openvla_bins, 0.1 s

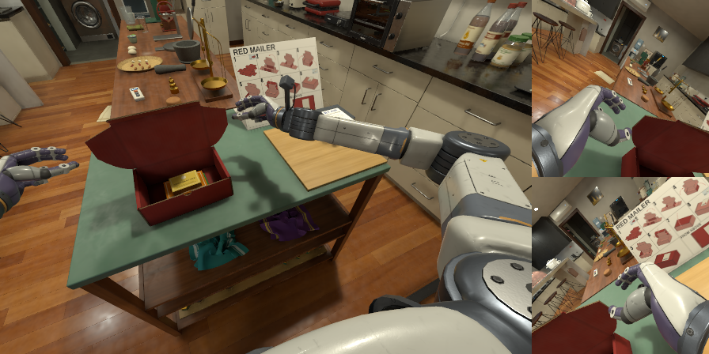R -81 -196 642, -96 10 28, 13 -72 68, 41, tips 15 19 125, 24 75 126, 6 75 125, -10 40 66, -22 39 60. L -462 -39 496, 52 -32 79, 82 46 -34, 37, tips 15 -21 125, 24 -73 125, 6 -72 125, -10 -40 66, -21 -39 59. Base. Camera 1288, 0 -69 -72

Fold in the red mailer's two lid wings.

123 129 127 128 128 129 109 128 128 128 128 128 128 128 128 128 128 128 128 128 128 128 130 122 133 132 127 120 97 128 128 128 128 128 128 128 128 128 128 128 128 128 128 128 128 128 128
